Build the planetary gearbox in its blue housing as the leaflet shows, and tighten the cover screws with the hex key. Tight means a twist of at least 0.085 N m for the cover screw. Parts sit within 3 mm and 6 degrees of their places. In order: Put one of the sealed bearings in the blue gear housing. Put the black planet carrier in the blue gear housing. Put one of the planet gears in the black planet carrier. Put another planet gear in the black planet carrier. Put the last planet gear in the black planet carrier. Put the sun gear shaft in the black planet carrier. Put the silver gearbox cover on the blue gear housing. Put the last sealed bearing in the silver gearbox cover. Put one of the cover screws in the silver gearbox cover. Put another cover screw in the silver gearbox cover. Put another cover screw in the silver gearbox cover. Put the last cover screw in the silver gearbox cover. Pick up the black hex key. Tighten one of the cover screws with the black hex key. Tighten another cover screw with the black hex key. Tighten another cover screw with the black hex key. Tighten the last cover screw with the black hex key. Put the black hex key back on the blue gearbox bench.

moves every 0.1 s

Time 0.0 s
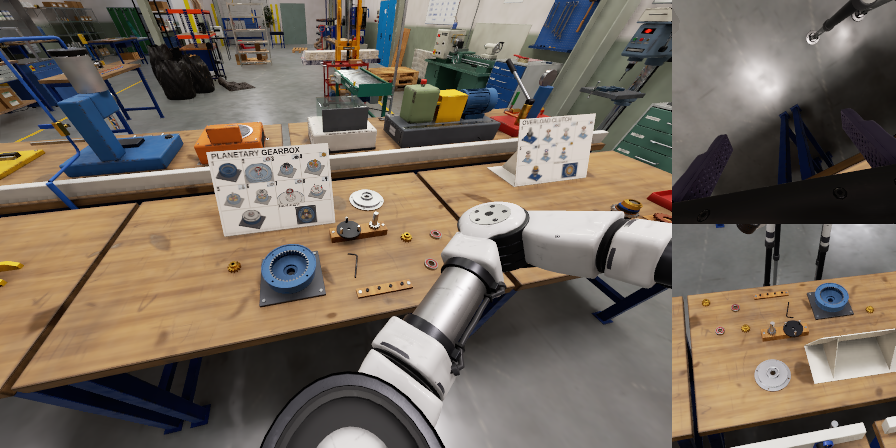C542 R608581246500600500401500516110e564564313

hold
B505499500
B517498500
B534496500
B547494500
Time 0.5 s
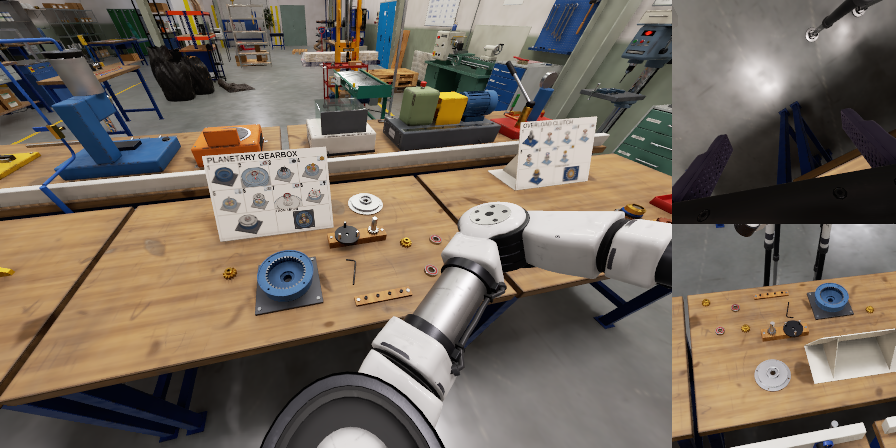C542 R608581246501600501401500516110e563564312

B554493501
B553493501
B546494500
B532496500
B515498500
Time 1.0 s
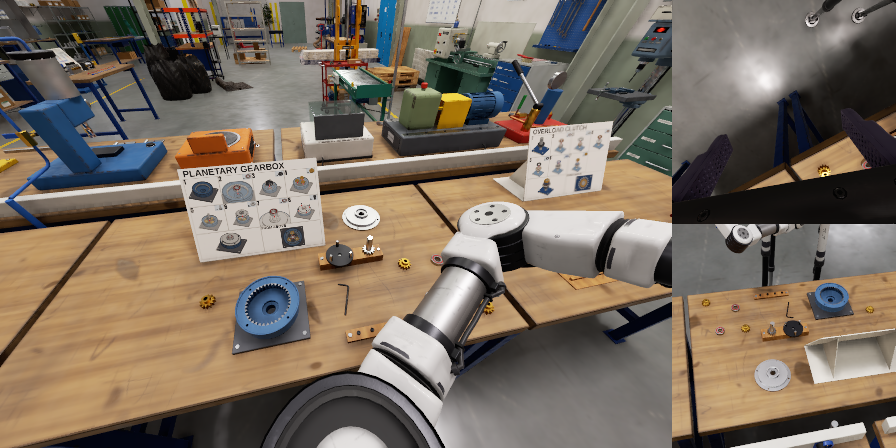C543 R608581246500600500401500515110e563563312

hold
hold
hold
hold
hold
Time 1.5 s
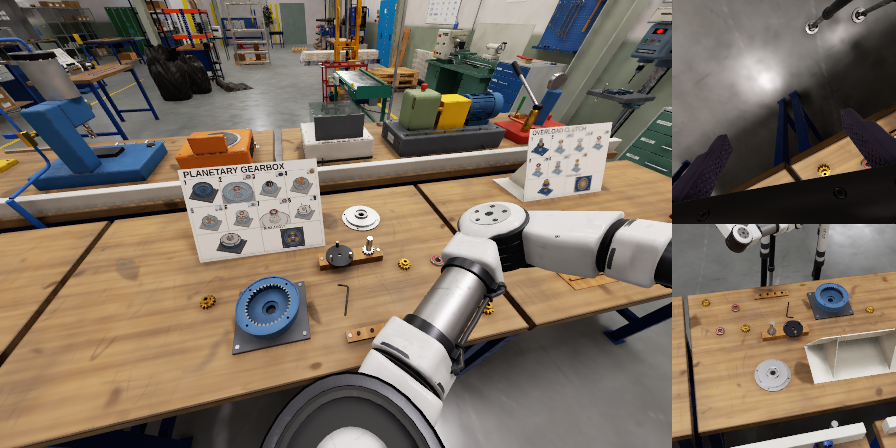C543 R608581246500600500401500516110e564564313

hold
R493511515500495500460e478492517
R486522532500489500460e454480531
R481530545500485500460e436472536
R480532547500484500500e435478531
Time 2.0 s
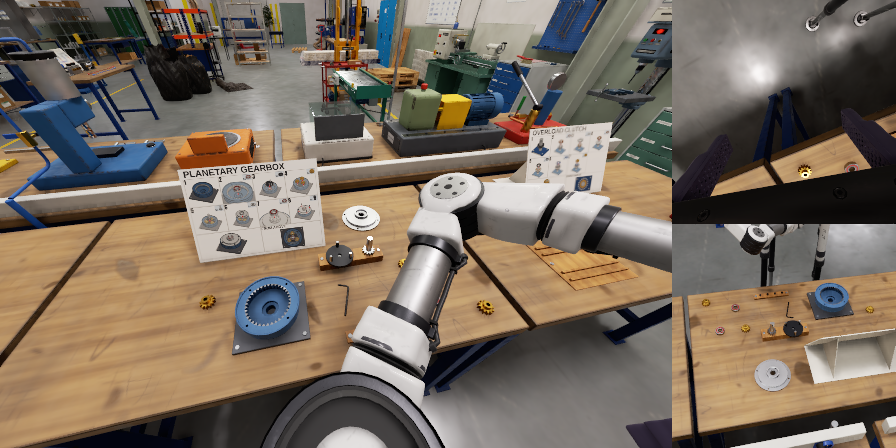C543 R602590259500600501400500500107e548557323

R479533548499483500500e441497527
R479534549499483500460
R479534549500483500472
R479534549500483500500
R480534548500483500500
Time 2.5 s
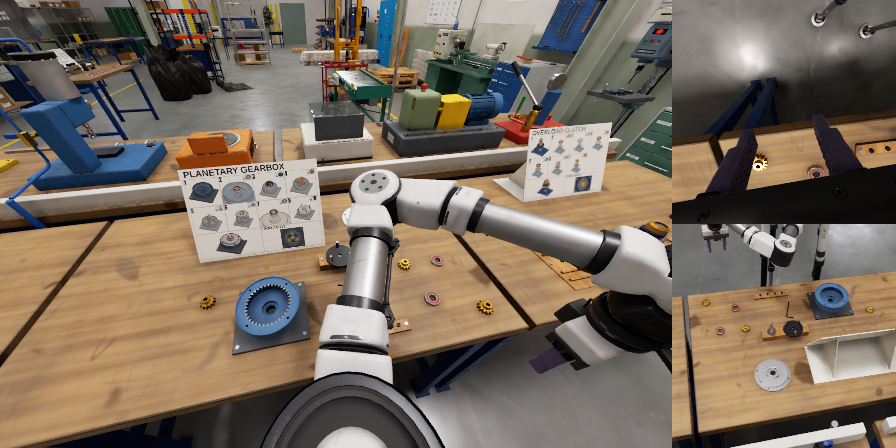C542 R591608285501600500405500469057e520562335

R480534549500483500500
R480534548500484500500
R479534548500484501500
R480534549501483501500
R480534549501483500500
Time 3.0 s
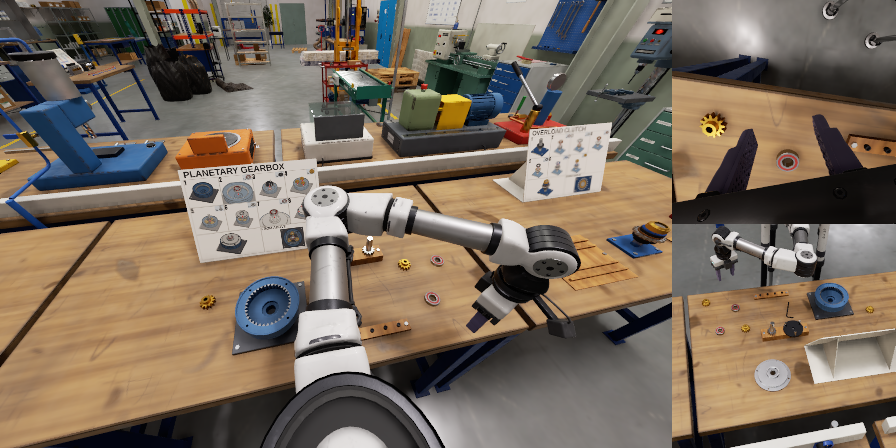C542 R581626310500600500418500442057e496572338

R480534549500483500500
R480533548500483500500
R482531544501485500500
R484526537501487500500e480516495
R490516522
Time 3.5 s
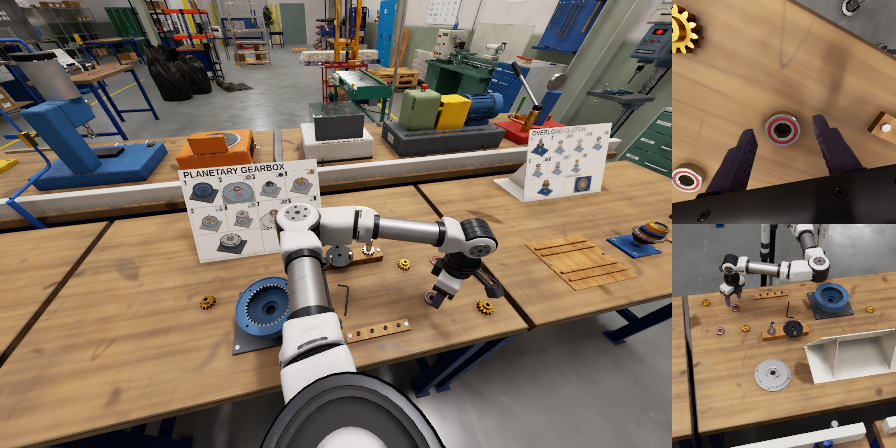C542 R571642332500600500437500423057e481581335

hold
hold
hold
hold
R500500500500499500500
R500503501
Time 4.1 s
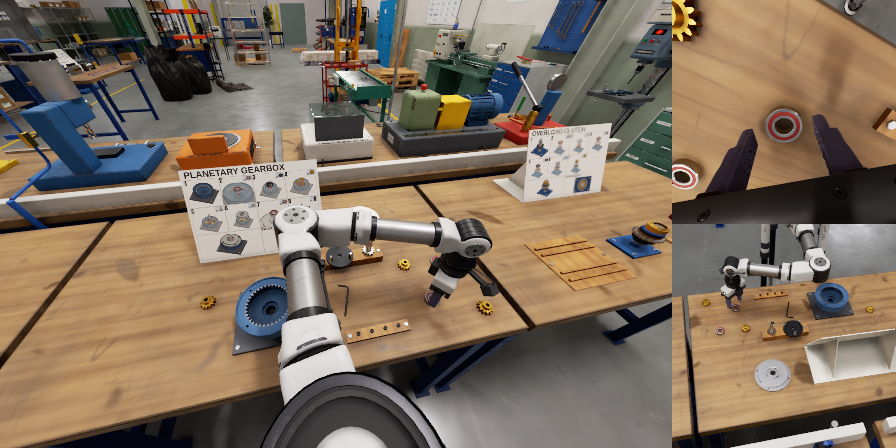C542 R571643333500600500437500422057e480582335

R498508503
R498512503
R499512502
R500510500500500500460
R500506500500500500460
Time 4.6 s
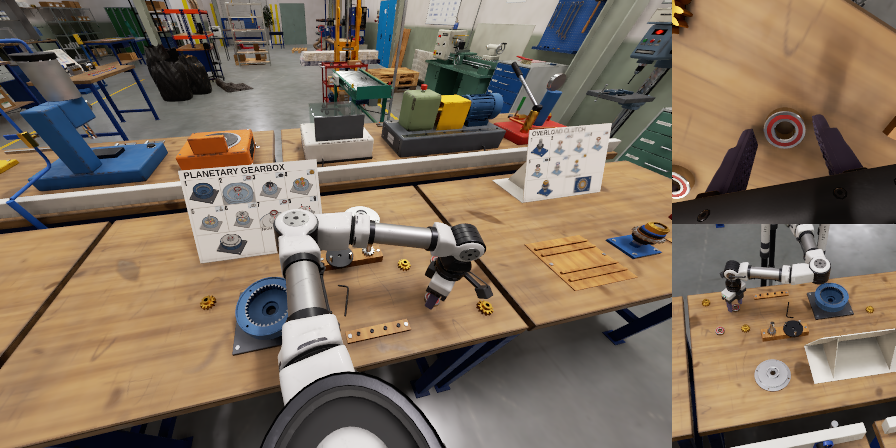C542 R570648334500600500437500422057e480585335

R500502500500500500460
R500500500500500500460
R500500500500500500460
R500500500500500500490
R500500500500500500490
R500500500500500500490
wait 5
R485487499
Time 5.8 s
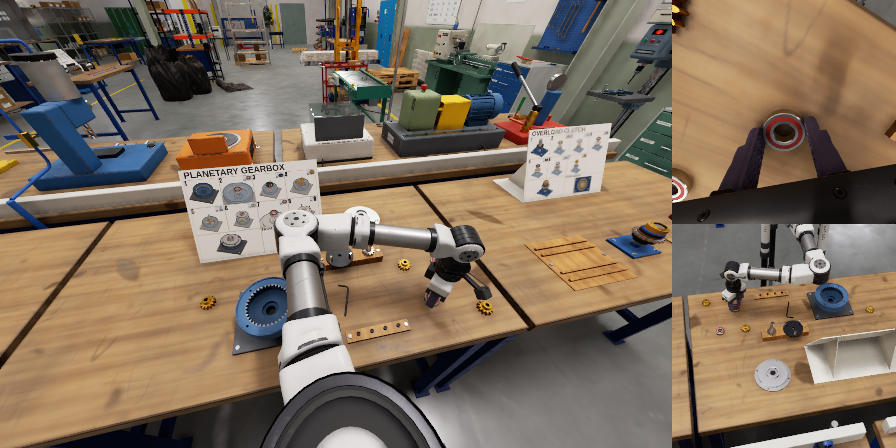C542 R570648334500600500437500422041e480585335

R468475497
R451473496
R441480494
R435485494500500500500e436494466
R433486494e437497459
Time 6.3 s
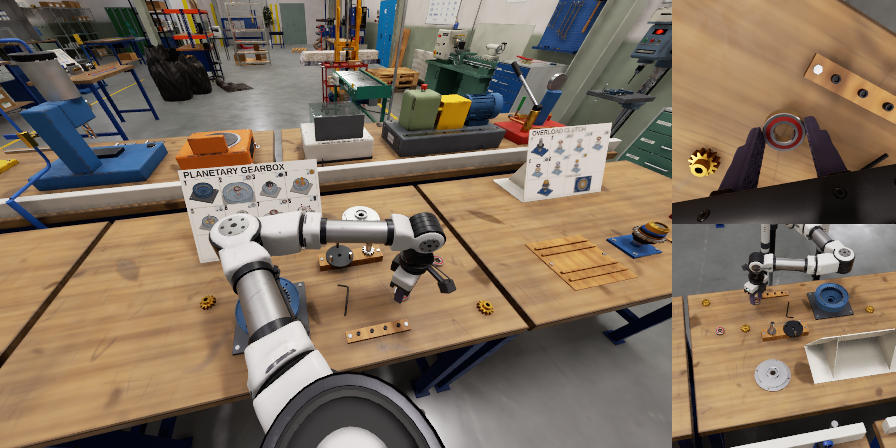C542 R542637331501600501437501422041e455578324

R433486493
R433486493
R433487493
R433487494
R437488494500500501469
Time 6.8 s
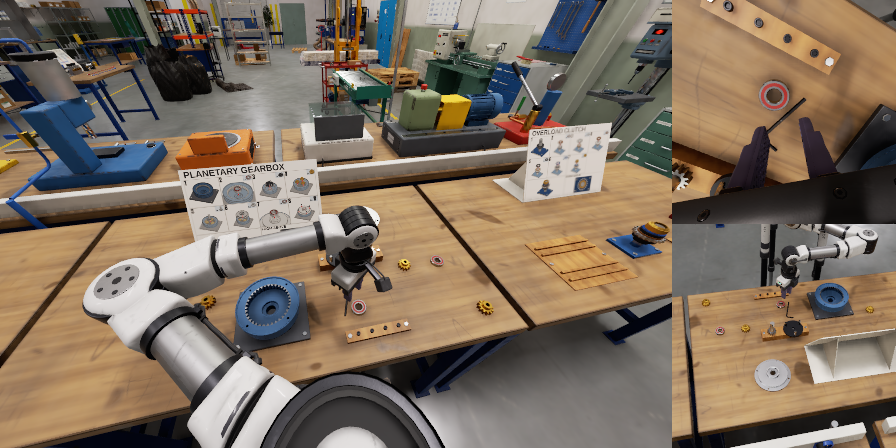C542 R507630327500600500437501422031e426576295

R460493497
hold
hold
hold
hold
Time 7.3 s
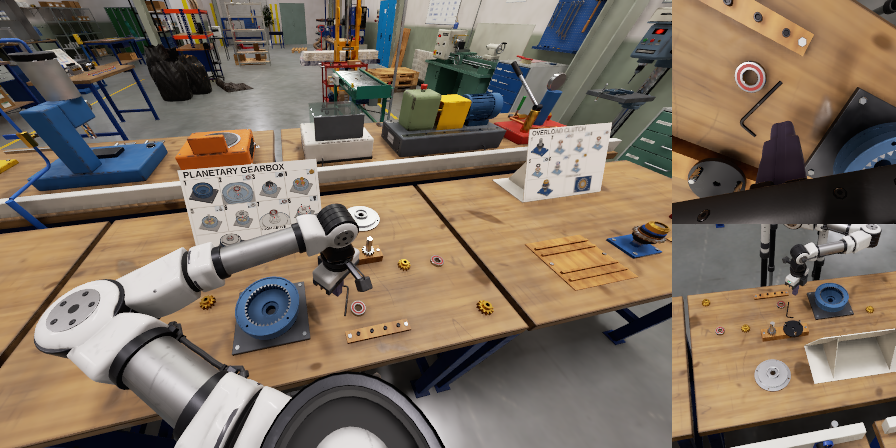C542 R501629327500600500437500422000e421576284

R515512499500500500540
R530525499500500500540
R537532498500500500540
R533530498500500500540
R521518498500500499540
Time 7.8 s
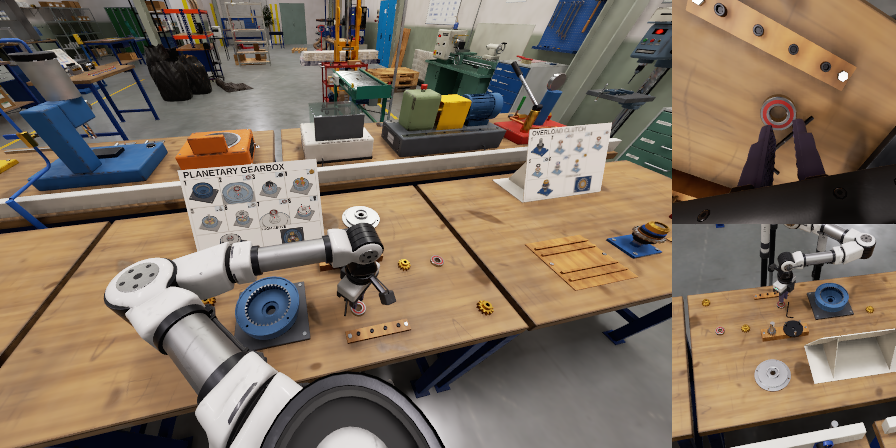C542 R515641326499600500437500422026e428580298

R508506500500500499538
hold
R500500500500500500500
hold
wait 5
R500501500
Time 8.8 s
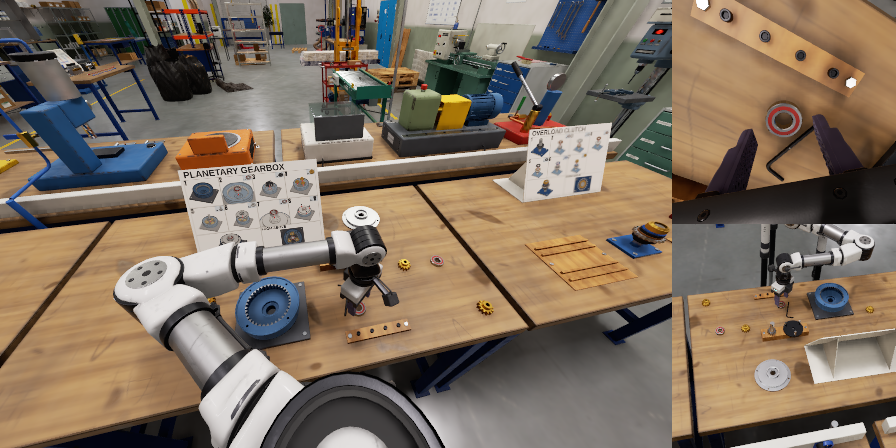C542 R516642326500600500437500422057e429581299

hold
hold
hold
R500506500
R500513500
R500516500
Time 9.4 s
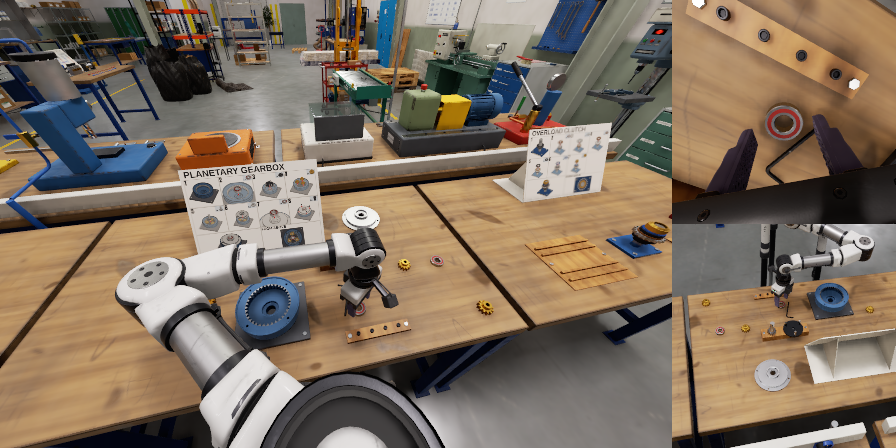C542 R515645326500600500437500422057e429582299

R500515500500500500460
R500510500500500500460
R500504500500500500460
R500501500
R500500500500500500460
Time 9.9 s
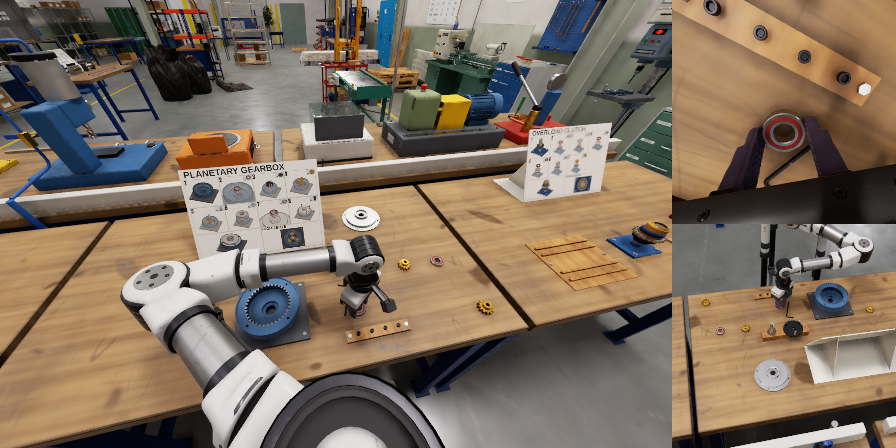C542 R515649326500600500437500422041e430584299

R500501500500500500490
R500501500500500500490
R500501500500500500490
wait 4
R489486500e491495488
R476471499e483486475
R460465498e475482457
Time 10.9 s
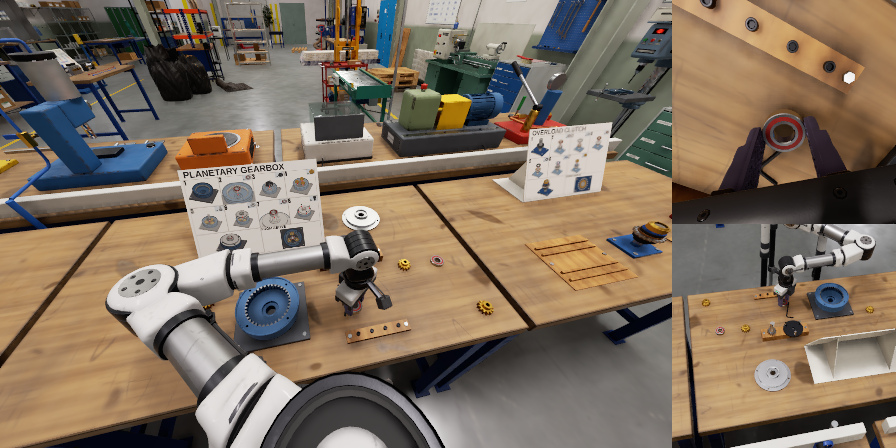C543 R511643326500600500437500422041e426582294

R449468496e474483447
R443471496e474486439
R442472496e479488438
R441472497e485489441
R441475496500500501500
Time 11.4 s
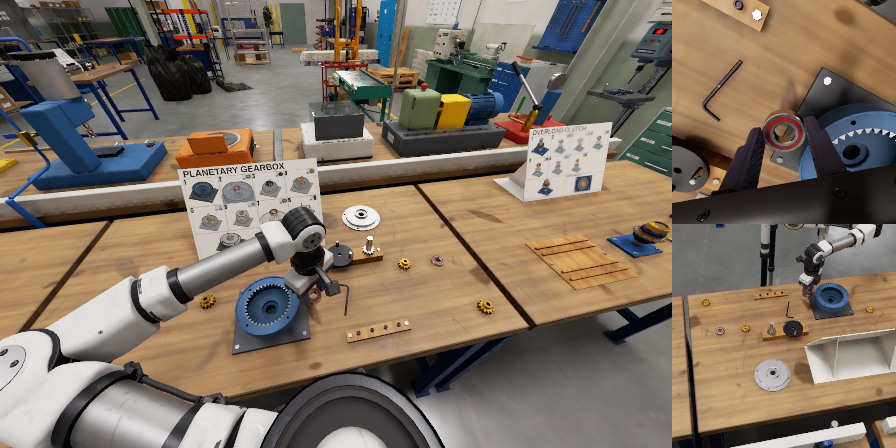C542 R483627324500600500437500422041e415574264

R441479496
R443490496
R456511497
R473531499
R489538500
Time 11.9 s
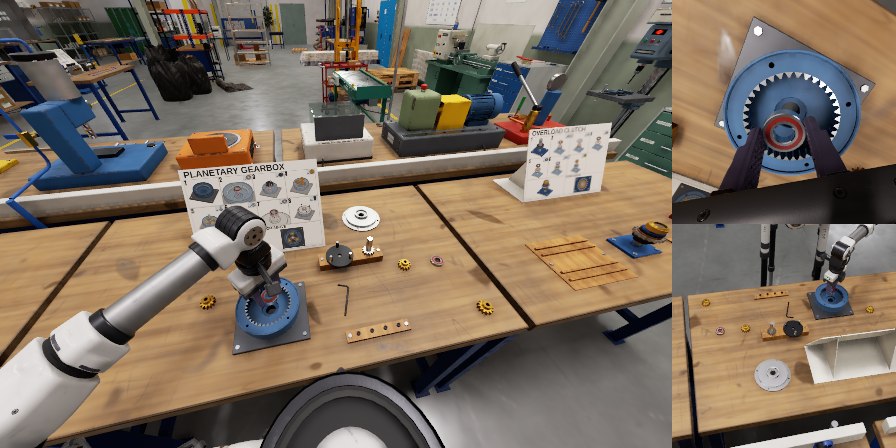C542 R458628322500600500437500422041e413578244

R497534501
R500520500
R501507500
hold
hold
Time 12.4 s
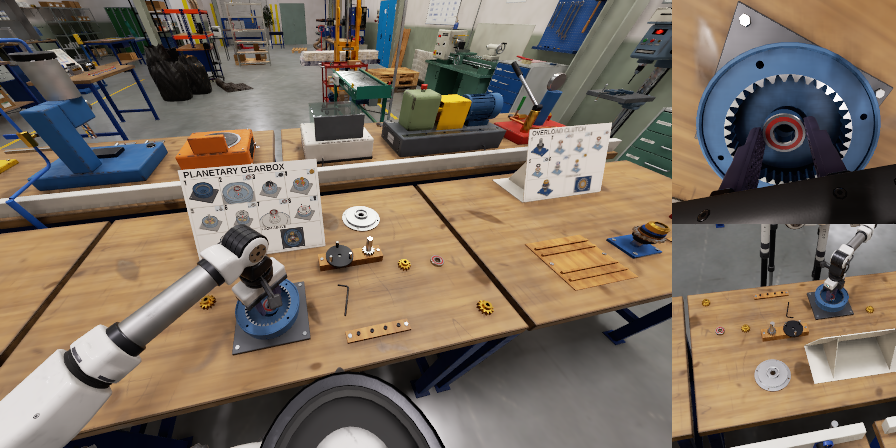C542 R457637322500600500437500422041e413582243

R500500500
R499501499
R498501498
R498502498
R499504499
R500505500
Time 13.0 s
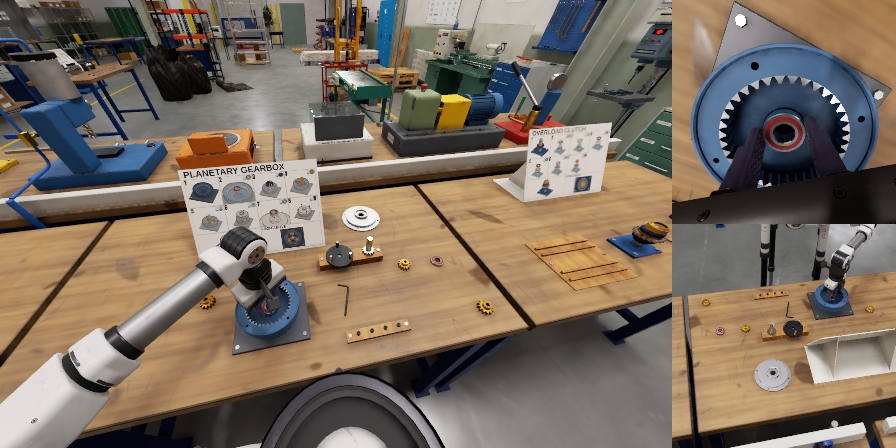C542 R457638321500600500437500422041e413582242

R500505500
R500504500
R500504500
hold
hold
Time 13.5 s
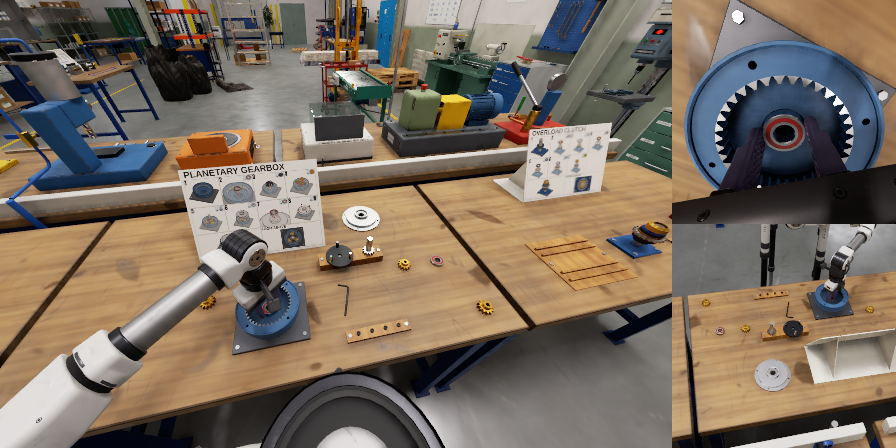C542 R456640322499600500437500422041e413583242

hold
R500500500
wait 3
R500500500500500500510
R501500500
R501501499
R501502499
hold
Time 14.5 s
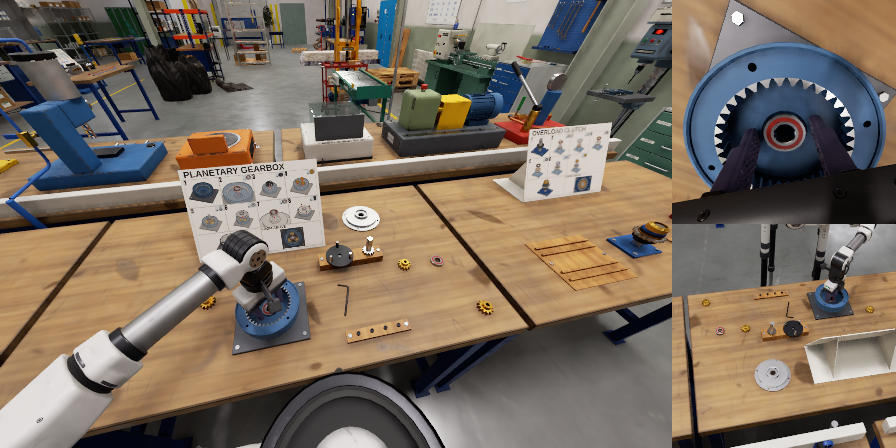C542 R457641321500600500437500422051e413583242

hold
R500485500
R502472502500498500471
R510470510500487500500
R520477520500476500500
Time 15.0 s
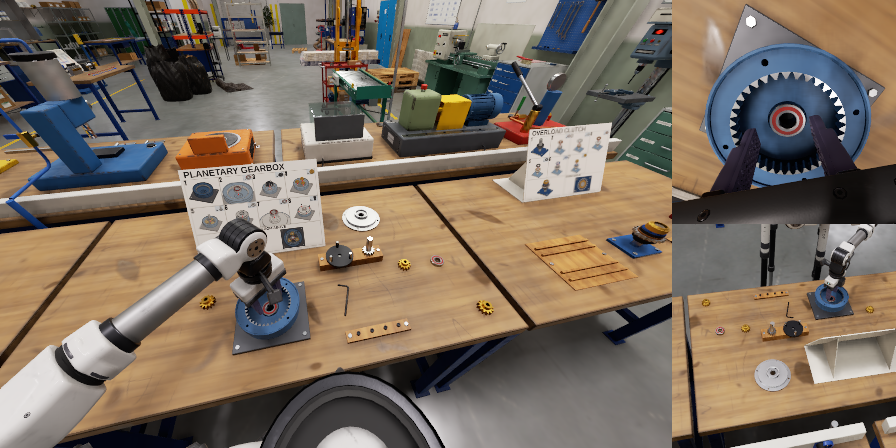C542 R458632323500600500443500418051e413579245

R528487528500469500500
R532495531500467500500
R534500533500467499500
R535501533500467499500
R535502533500467500500
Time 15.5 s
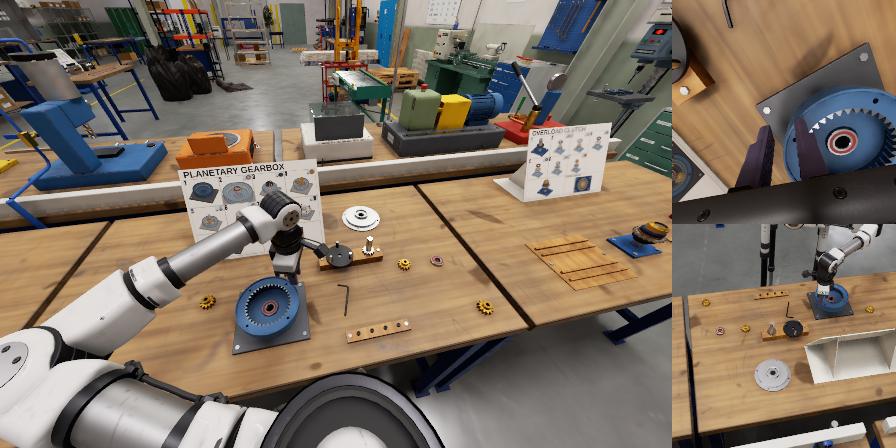C542 R474629339500600500497500400022e416574270

R534502533500467500500
R534502534500467500500
R534502533500467500500e520501544
R533501532501468500500
R530501529501471500500
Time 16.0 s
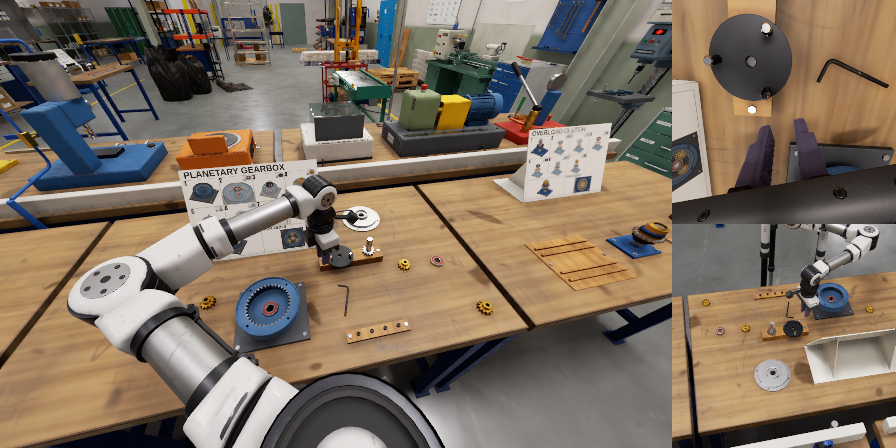C542 R492630356499600499553500415022e427573295

R519501518501481500500
R507500507
hold
hold
hold
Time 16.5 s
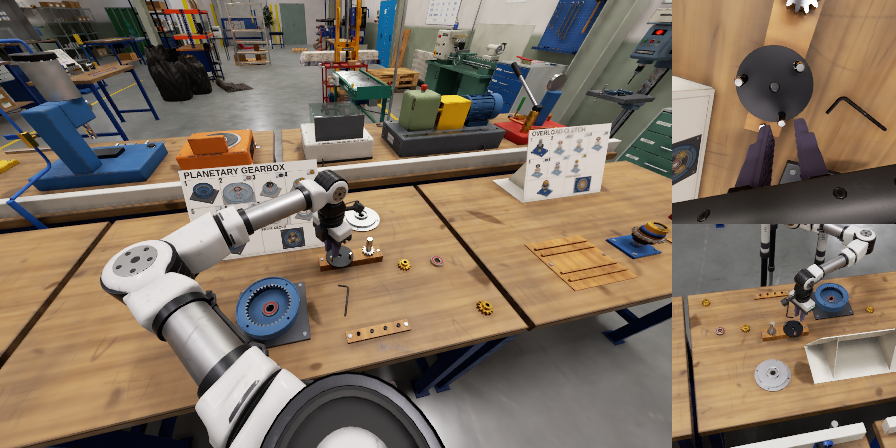C542 R497630361500600500566501425022e430573300

hold
R499506501
R498513502
R499517502
R500517501
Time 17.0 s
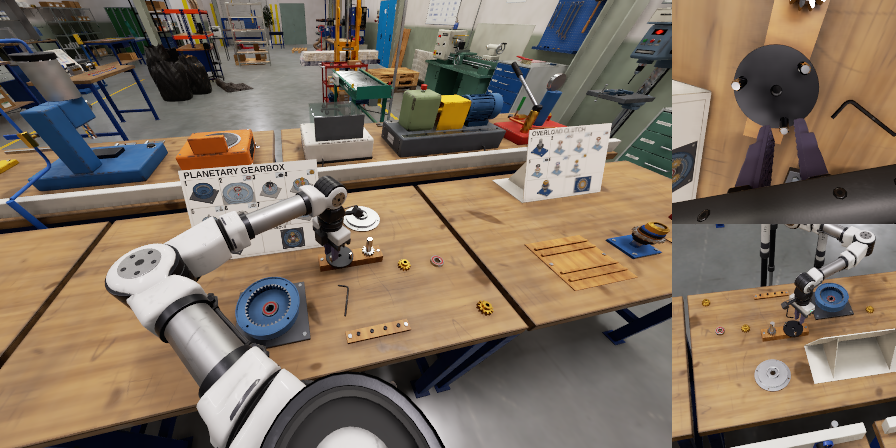C542 R496635362500600500566500425022e430575300

R500516500500499499500
R500515500500499500478
R500510500500500500500
R500505500
hold
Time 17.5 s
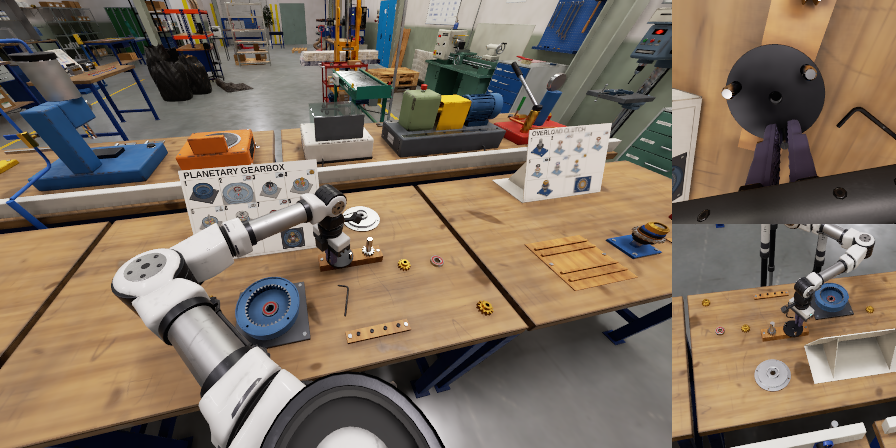C542 R496640362500600500567500425010e430578300

hold
hold
hold
R500487500
R500475500
R500466500
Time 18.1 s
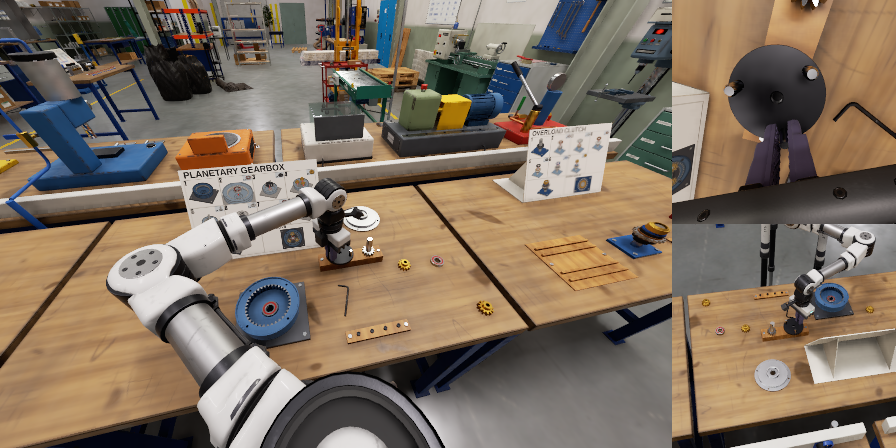C543 R496634362500600500567500425010e430575300

R497466498
R486469487
R473472474
R461479462e473496451
R454487455
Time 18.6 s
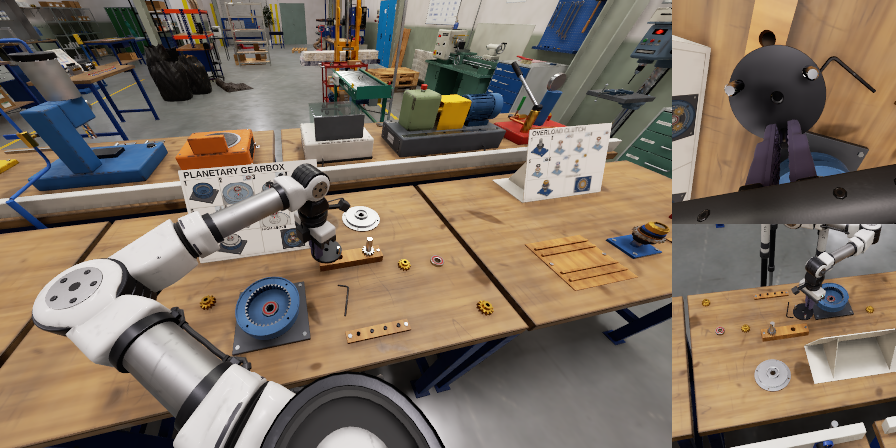C542 R484621350500600500567500425010e423568288

R451493452
R451494451
R451494451
R451496452
R454502455
